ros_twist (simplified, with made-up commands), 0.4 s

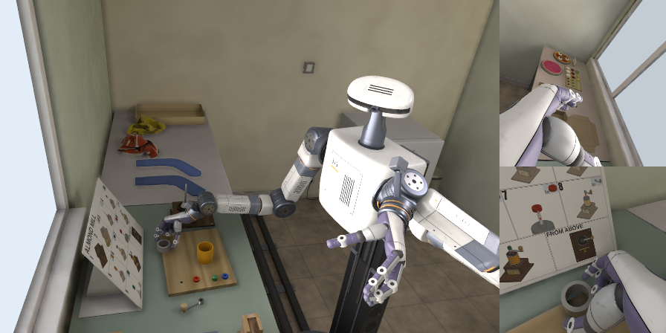R 622 -352 44, 47 39 -79, 63 -77 0, 43, tips 15 7 125, 15 85 126, 6 44 74, -10 40 66, -22 39 60. L 453 436 571, 92 -6 -39, -3 -100 7, 96, tips 15 12 123, 21 -106 124, 4 -106 125, -13 -107 122, -28 -104 102. Base. Camera 858 826 1040, -38 -79 -48, -92 40 8

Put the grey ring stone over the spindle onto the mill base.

right_twist: {linear: {x: 0.004, y: 0.004, z: -0.011}, angular: {x: 0.00, y: 0.00, z: 0.00}}
right_gripper: {position: 0.036}
right_thumb: {thumb_x: 0.000, thumb_y: 0.012, thumb_z: 0.000}
right_index: {index_x: 0.000, index_y: -0.014, index_z: 0.000}
right_middle: {middle_x: 0.000, middle_y: 0.000, middle_z: 0.000}
right_ring: {ring_x: 0.000, ring_y: 0.000, ring_z: 0.000}
right_little: {little_x: 0.000, little_y: 0.000, little_z: 0.000}
left_twist: {linear: {x: 0.000, y: 0.000, z: 0.000}, angular: {x: 0.00, y: 0.00, z: 0.00}}
left_gripper: {position: 0.096}
left_thumb: {thumb_x: 0.000, thumb_y: 0.000, thumb_z: 0.000}
left_index: {index_x: 0.000, index_y: 0.000, index_z: 0.000}
left_middle: {middle_x: 0.000, middle_y: 0.000, middle_z: 0.000}
left_ring: {ring_x: 0.000, ring_y: 0.000, ring_z: 0.000}
left_little: {little_x: 0.000, little_y: 0.000, little_z: 0.000}
cmd_vel: {linear: {x: 0.000, y: 0.000}, angular: {z: 0.000}}
